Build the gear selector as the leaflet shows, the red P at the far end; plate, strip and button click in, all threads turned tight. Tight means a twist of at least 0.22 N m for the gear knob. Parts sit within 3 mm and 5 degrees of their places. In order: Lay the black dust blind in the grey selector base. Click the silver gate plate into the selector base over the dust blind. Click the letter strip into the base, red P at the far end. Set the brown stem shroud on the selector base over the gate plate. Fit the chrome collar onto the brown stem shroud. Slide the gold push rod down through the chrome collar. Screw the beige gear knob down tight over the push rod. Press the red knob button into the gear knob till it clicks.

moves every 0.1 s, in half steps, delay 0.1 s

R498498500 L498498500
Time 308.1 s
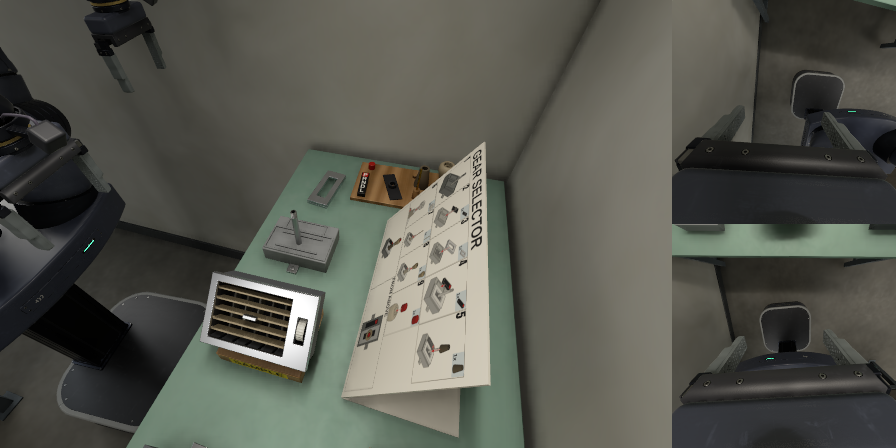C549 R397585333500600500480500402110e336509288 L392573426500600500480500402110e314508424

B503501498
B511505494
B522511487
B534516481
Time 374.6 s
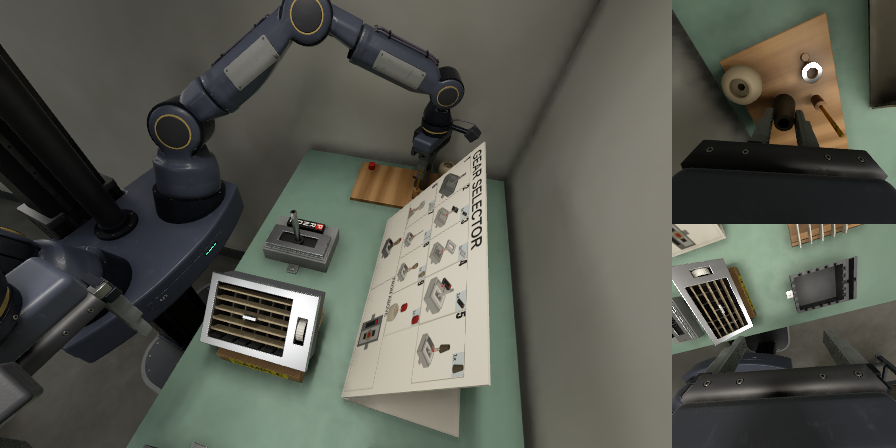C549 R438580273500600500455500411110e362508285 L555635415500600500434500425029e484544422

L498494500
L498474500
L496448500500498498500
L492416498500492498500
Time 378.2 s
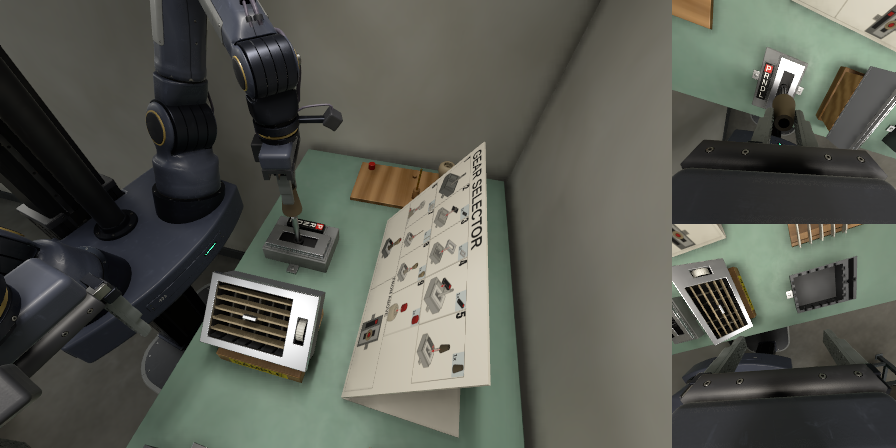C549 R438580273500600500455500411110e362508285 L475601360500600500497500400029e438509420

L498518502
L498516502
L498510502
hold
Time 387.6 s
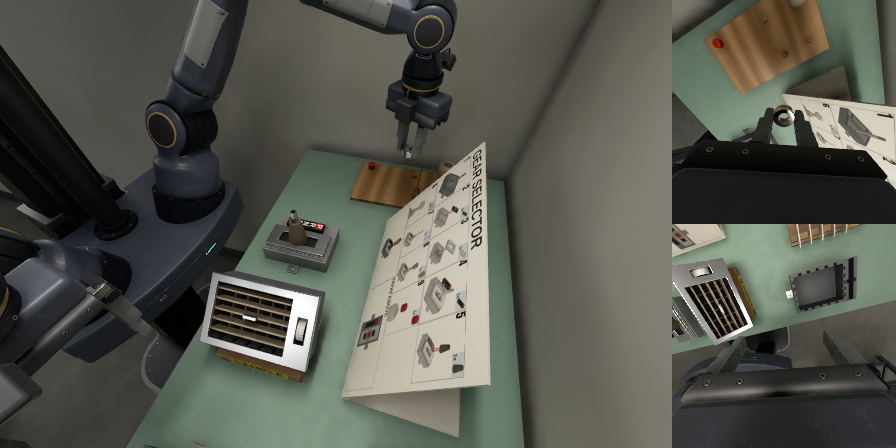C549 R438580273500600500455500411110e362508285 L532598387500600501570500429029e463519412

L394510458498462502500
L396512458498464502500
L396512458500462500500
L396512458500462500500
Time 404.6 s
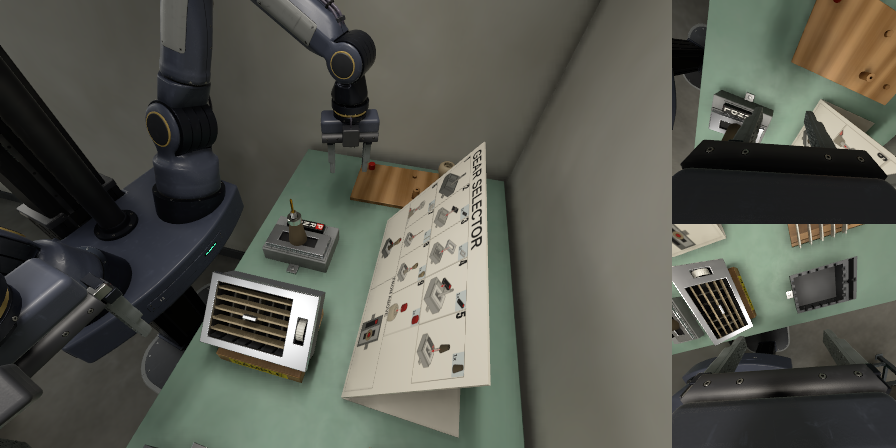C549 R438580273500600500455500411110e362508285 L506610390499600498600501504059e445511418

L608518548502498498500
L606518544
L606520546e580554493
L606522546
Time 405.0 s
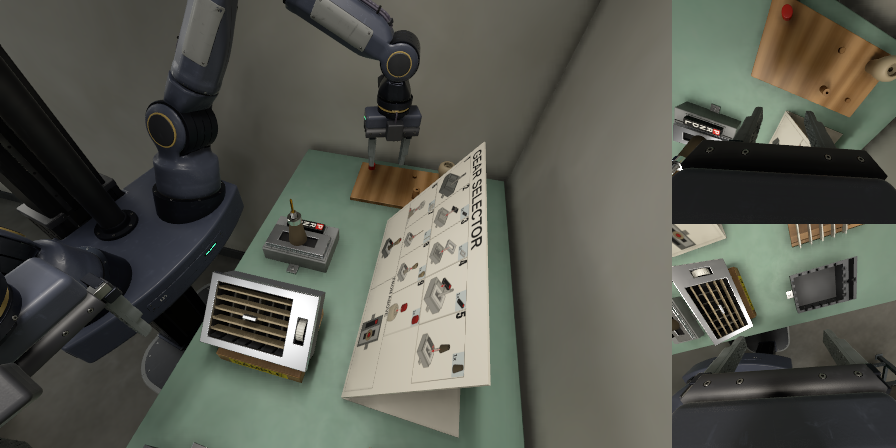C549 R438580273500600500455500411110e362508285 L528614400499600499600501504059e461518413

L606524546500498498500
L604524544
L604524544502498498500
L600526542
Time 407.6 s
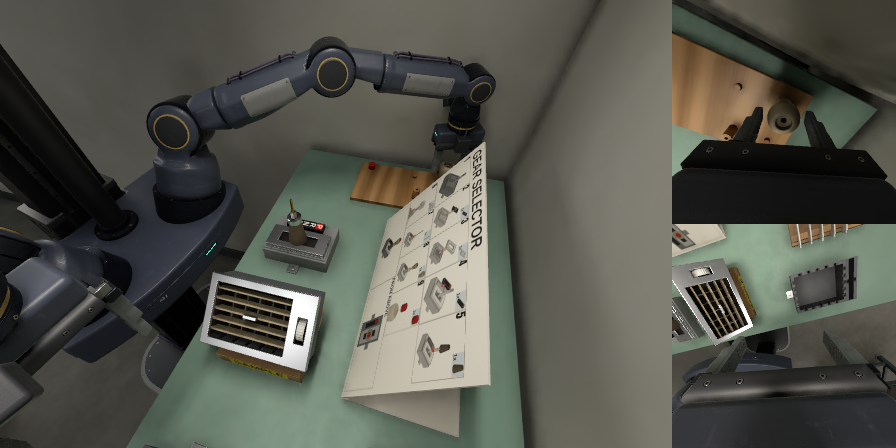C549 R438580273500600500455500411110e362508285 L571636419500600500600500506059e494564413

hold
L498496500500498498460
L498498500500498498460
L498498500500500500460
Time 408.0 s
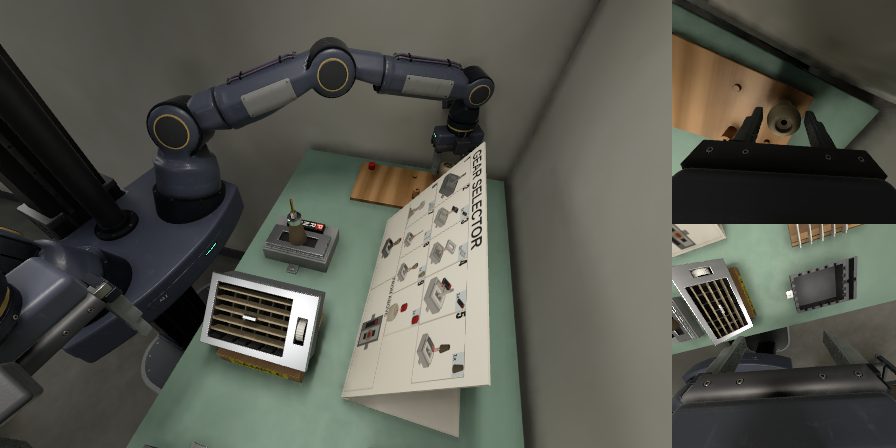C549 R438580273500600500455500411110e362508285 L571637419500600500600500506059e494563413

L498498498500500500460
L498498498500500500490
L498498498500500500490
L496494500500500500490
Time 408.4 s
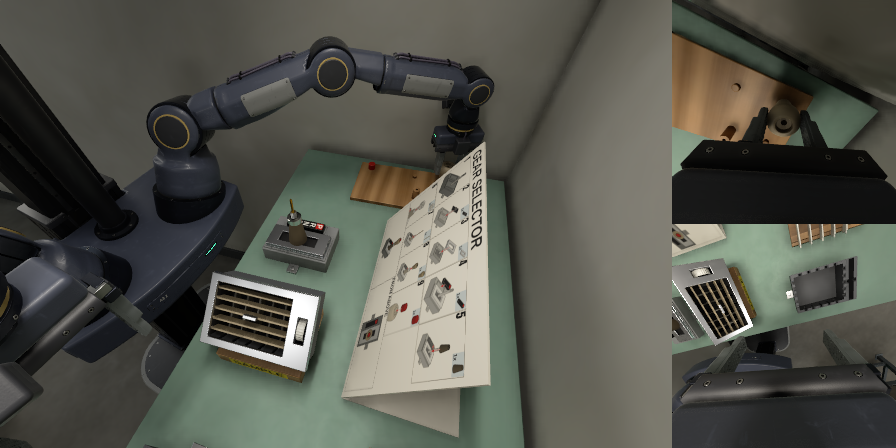C549 R438580273500600500455500411110e362508285 L571637419500600500600500506044e494564413

L494478500
L490456496
L467440483
L443436468500498500500
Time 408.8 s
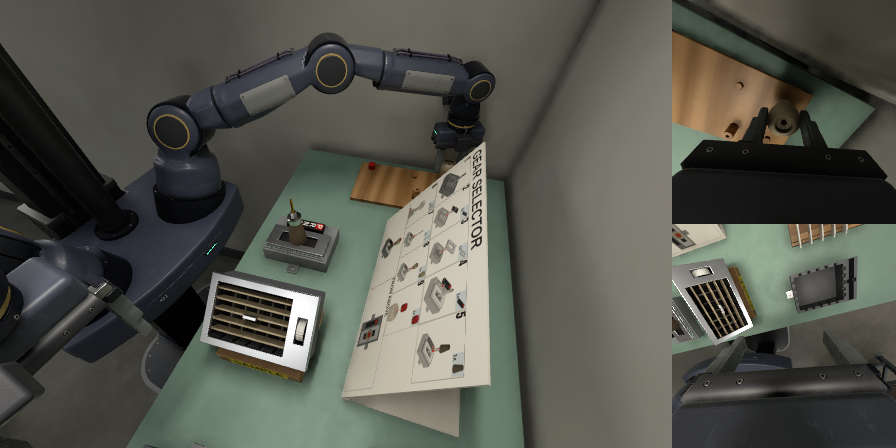C549 R439580273500600500455500411110e362508285 L571633418500600500600500506044e493561413

L420438455500496500500
L410442449500494502500
L406448447500494502500
L406452445500494502500
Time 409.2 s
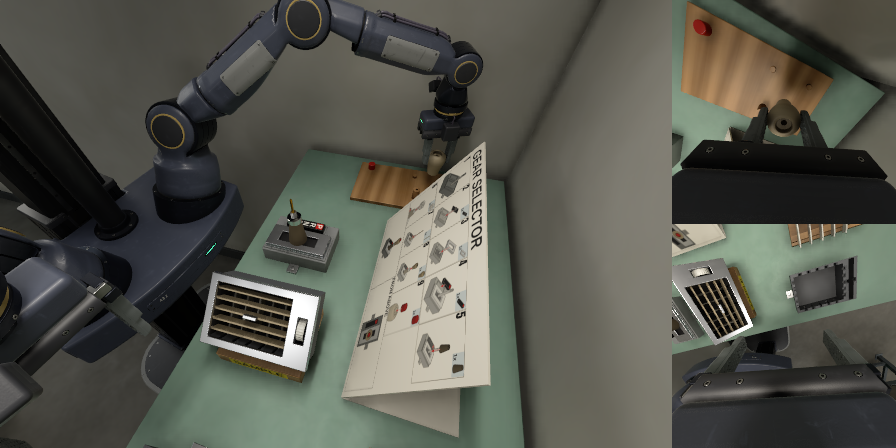C549 R438580273500600500455500411110e362508285 L557621410501600500600500509044e482538411

L404454444500494500500
L404454442500494502500e426436503
L404454442500494502500
L406456441500494502500
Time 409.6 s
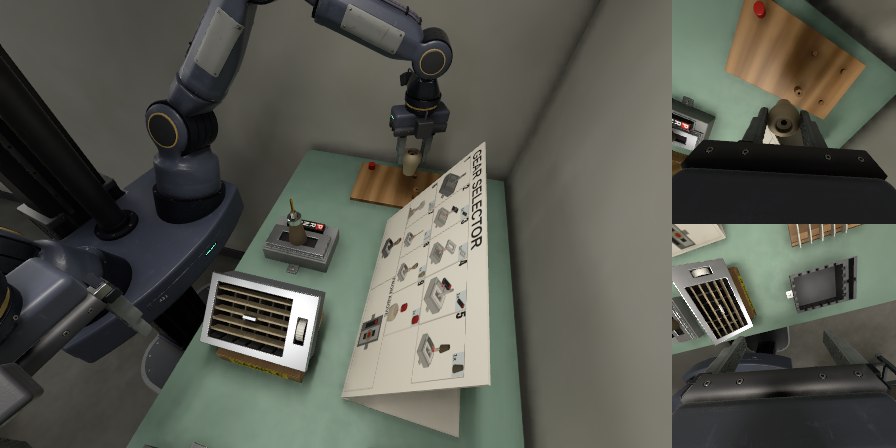C549 R438580273500600500455500411110e362508285 L538612399501600500599499513044e466522410

L406458439500494502500
L406460439500494502500
L406462439500494500500
L408462441500494500500
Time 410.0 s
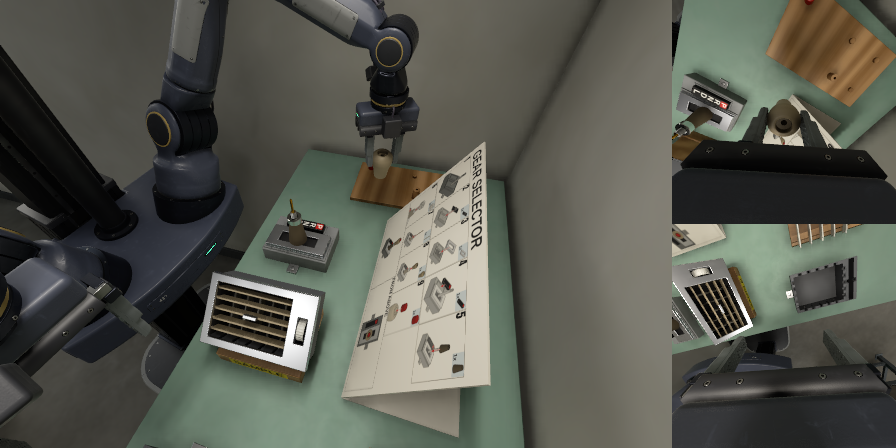C549 R438580273500600500455500411110e362508285 L517602385500600500598500518044e448511413

L406462437498494502500
L404464438498494502500
L402470438
L402474440
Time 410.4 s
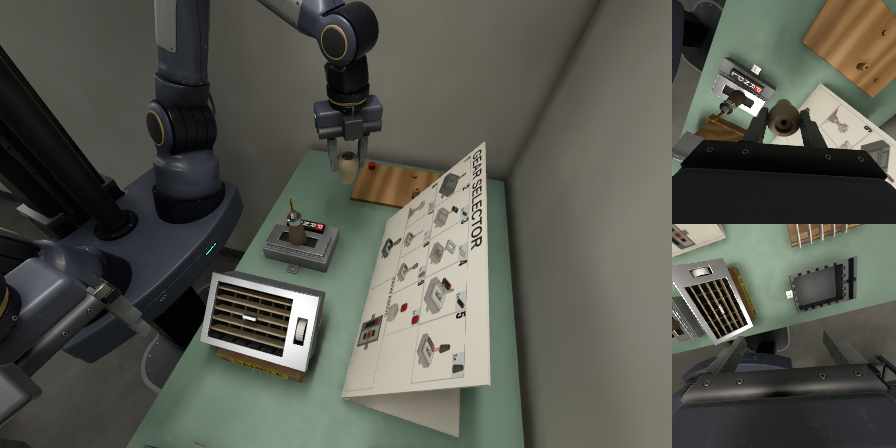C549 R438580273500600500455500411110e362508285 L500596374500600500598500522044e440509416

L406482445
L414492455
L431500469
L451504482
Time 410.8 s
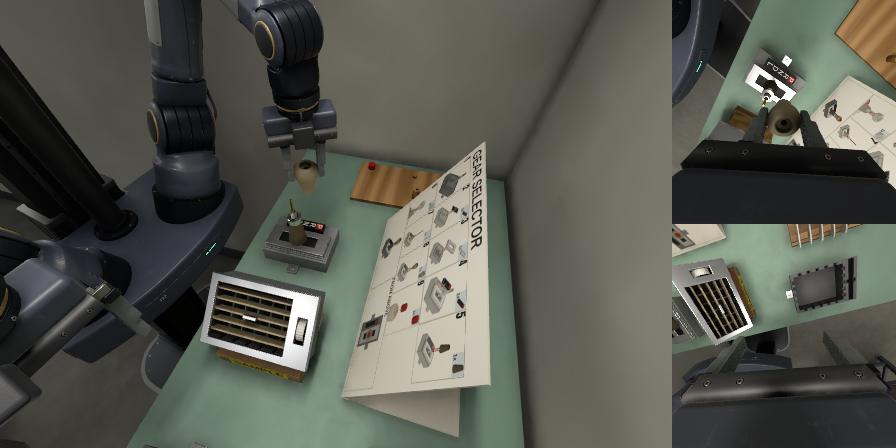C549 R438580273500600500455500411110e362508285 L481593363500600500598500522044e434508420

L474504493
hold
hold
L498498500
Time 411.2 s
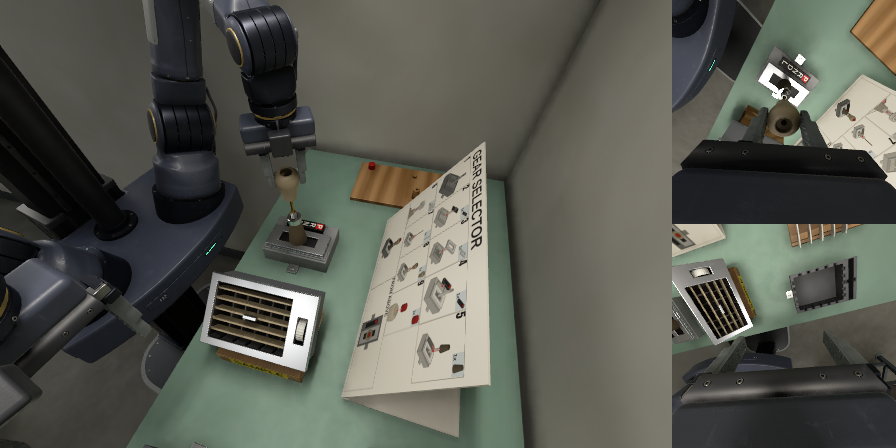C549 R438580273500600500455500411110e362508285 L475593360500600500598501522044e433508421

hold
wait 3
L500500502
hold
hold
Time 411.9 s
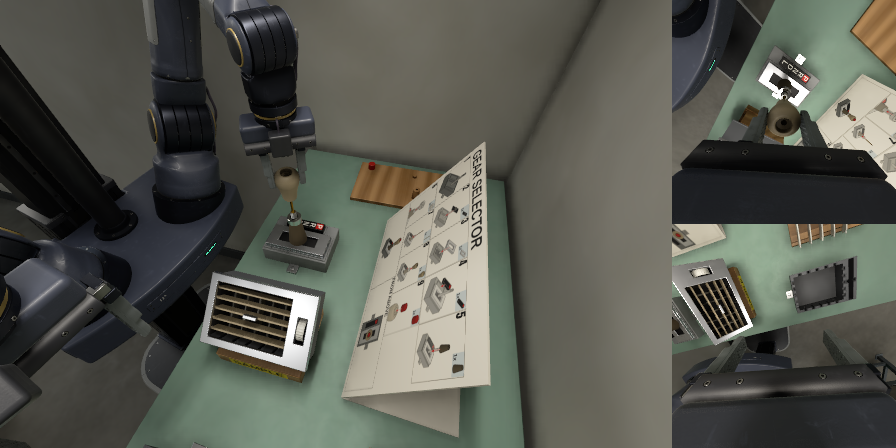C549 R438580273500600500455500411110e362508285 L475594360499600500598501522044e433508421

hold
L496508504
L496518504500500498500
L498526504
L498530502
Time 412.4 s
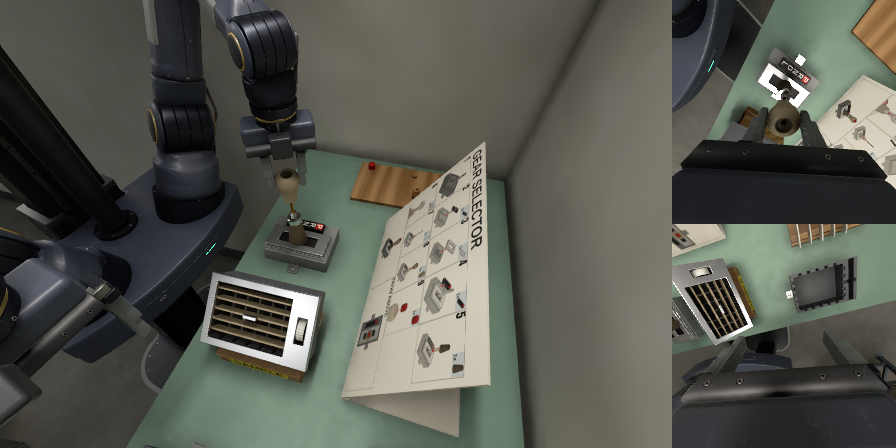C549 R438580273500600500455500411110e362508285 L475595361500600500598500522044e433508421

L498532502
L498528500
L498516502
L498506502
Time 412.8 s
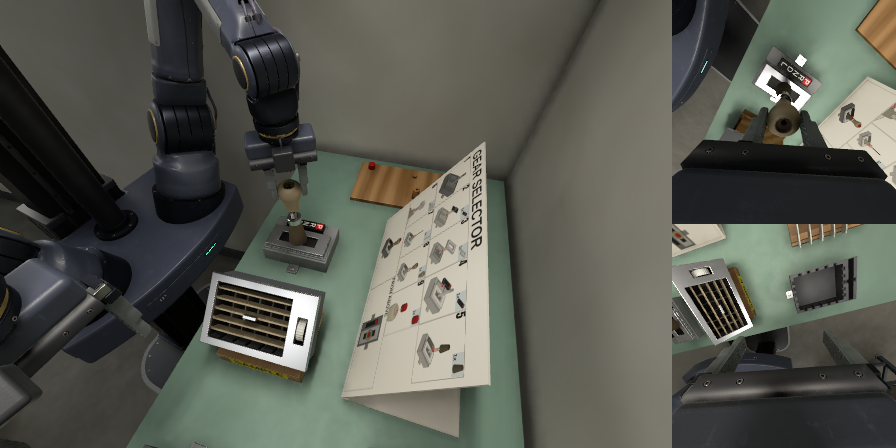C549 R438580273500600500455500411110e362508285 L475602361500600500598500522044e435508418

hold
hold
L498506500
L498516500
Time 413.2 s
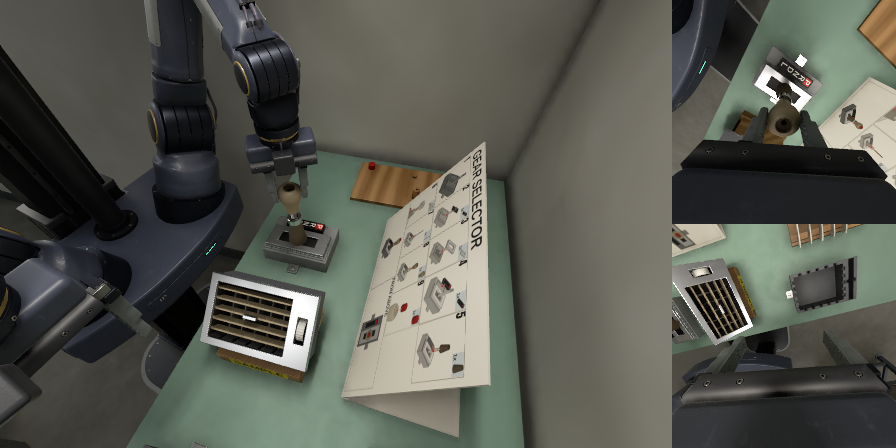C549 R438580273500600500455500411110e362508285 L475603361500600500597500522044e435508418

L498522502
L498520502
L498512502
hold
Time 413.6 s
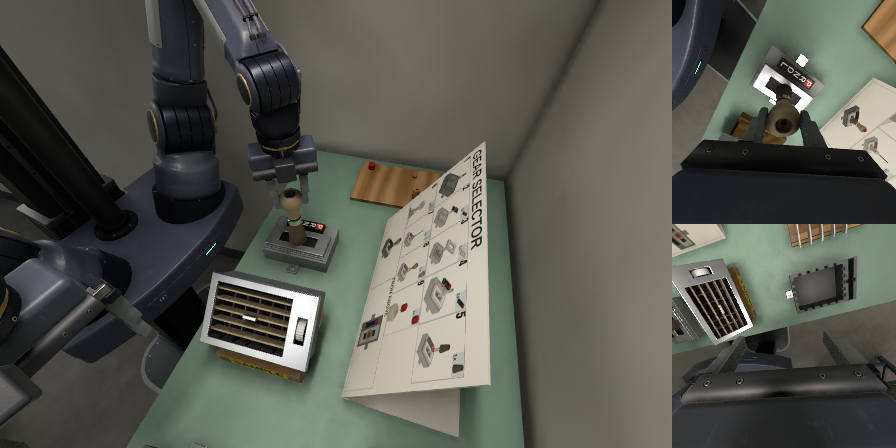C549 R438580273500600500455500411110e362508285 L475607361500600499597500522044e436508416

hold
L498504502500544500500
L498504502500590498500
L498504502500614498500
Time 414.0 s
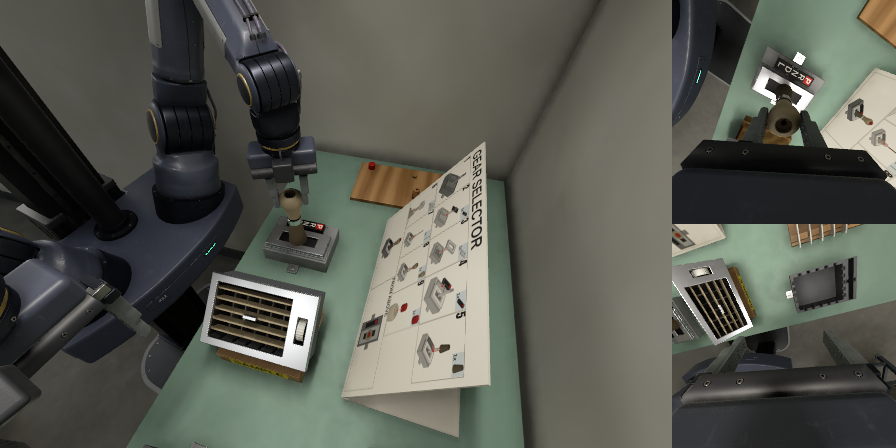C549 R438580273500600500455500411110e362508285 L475607361500600499600500503044e436508416

L498504502500616498500
L496504502502618498500
L496504502502616498500
L496504504500618498500
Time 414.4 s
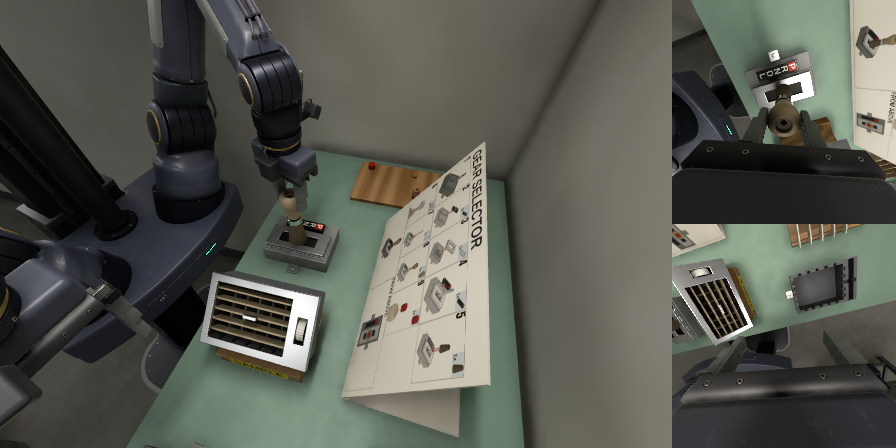C549 R438580273500600500455500411110e362508285 L475607360500600499571500429044e437508417

L496504504500618498500
L494504504500618498500
L494504504500618498500
L494504504500616500500
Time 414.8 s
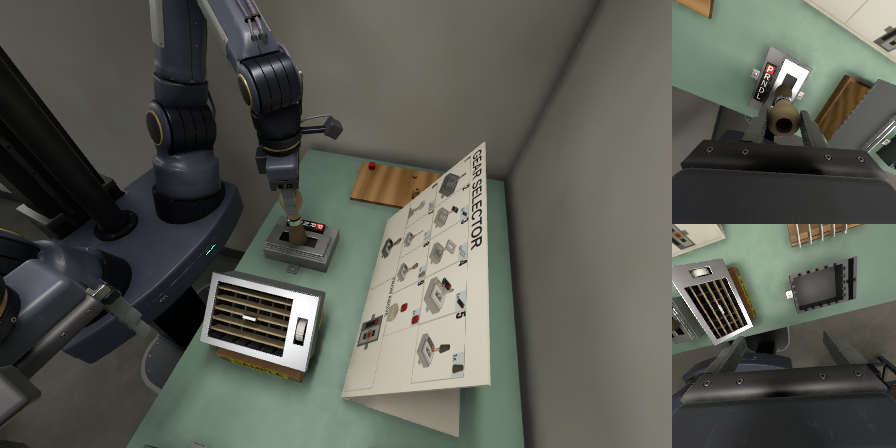C549 R438580272500600500455500411110e362508285 L475607360501600500497500400044e438508418

L494504506500616500500
L494504506500620500500
L494504508502618500500
L494504508502616500500
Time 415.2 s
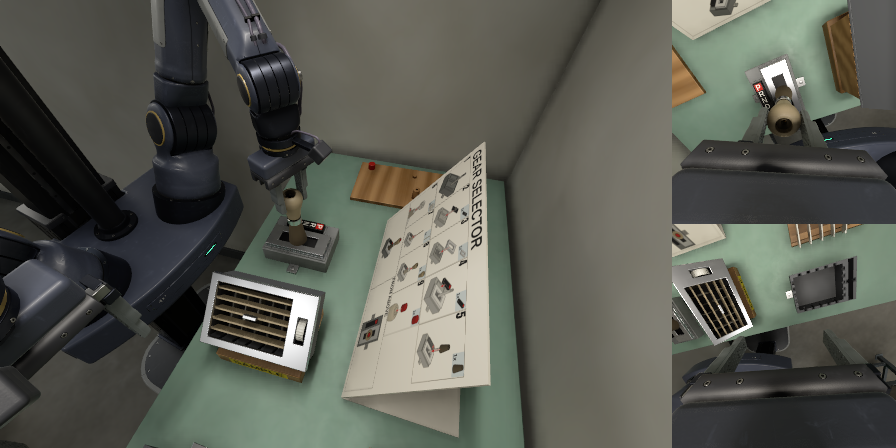C549 R438580272500600500455500411110e362508285 L475607360501600499419500441044e439509419

L496504508502618500500
L496504508504618498500
L496504508504618498500
L498504510504616498500
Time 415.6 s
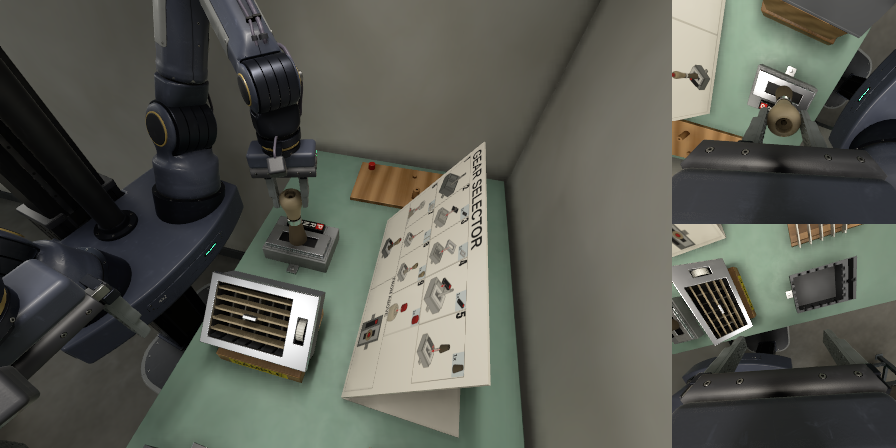C549 R438580272500600500455500411110e362508285 L475607360500600498400500509044e440509419

L498504510502618496500
L498504508502618496500
L500504508502616496500
L500504508502620496500
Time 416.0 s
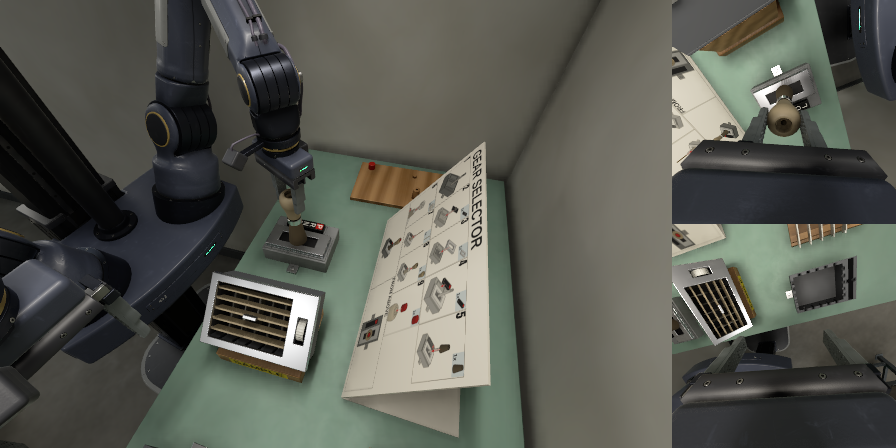C549 R438580272500600500455500411110e362508285 L474607360500600499438501579044e441510420

L500504508500618498500
L500504506500618498500
L500504506500616498500
L500504506500616498500
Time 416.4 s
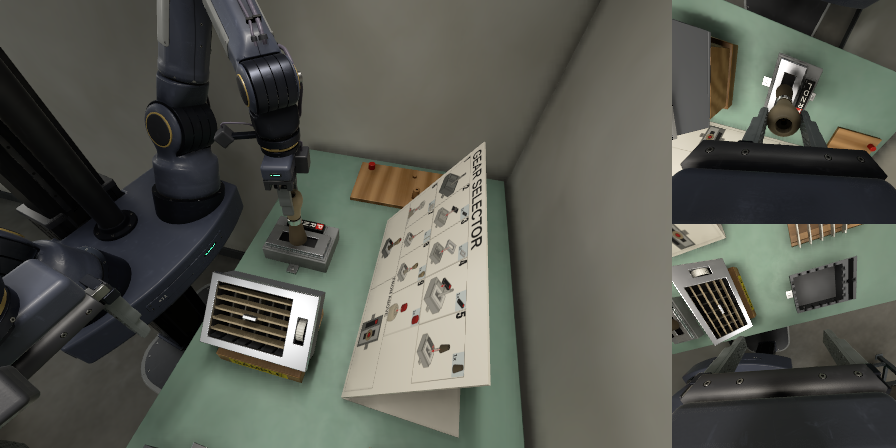C549 R438580272500600500455500411110e362508285 L474607360500600499516501599044e442510421

L500504506500610498500
L500504504500570498500
L500504504500532500500
hold
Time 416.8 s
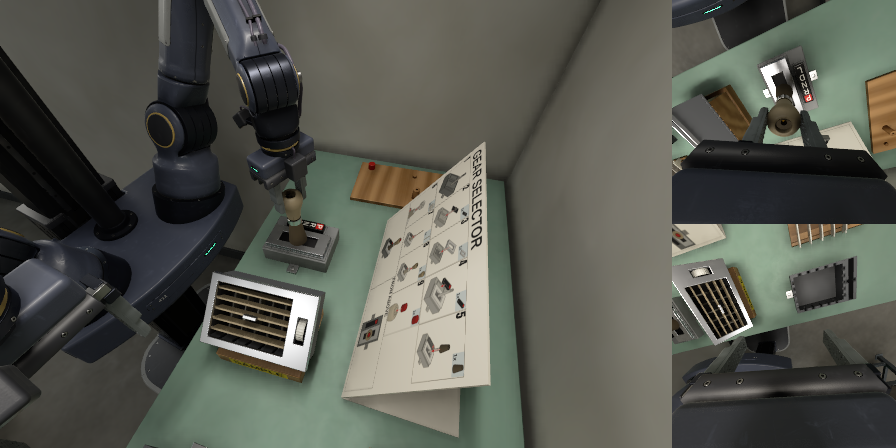C549 R438580273500600500455500411110e362508285 L475607360501600499570500572044e442511422

hold
L500504504500500500512
hold
hold
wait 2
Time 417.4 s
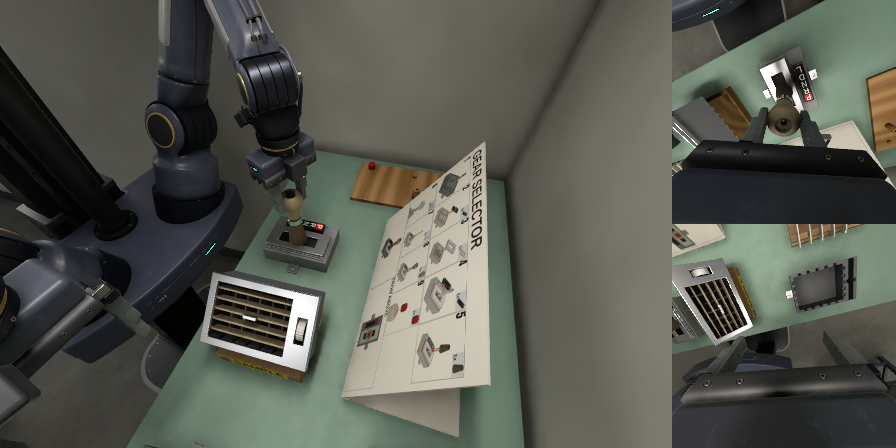C549 R438580273500600500455500411110e362508285 L475607361500600499571500571049e442511422

hold
L496498500500492500500
L496498500500454500500
L498500502500412500500
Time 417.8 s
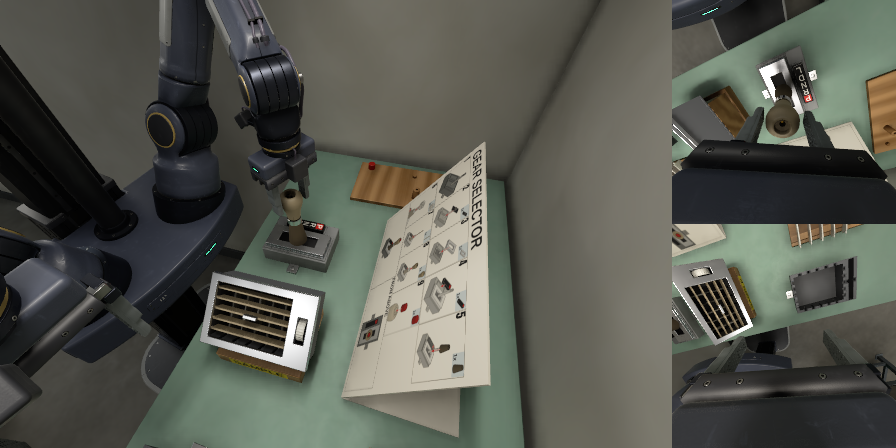C549 R438580273500600500455500411110e362508285 L475608361500600499567500574056e442511422

L500500502500388500500
L498498500500384500500
L498498500498384500500
L498498500498384500500
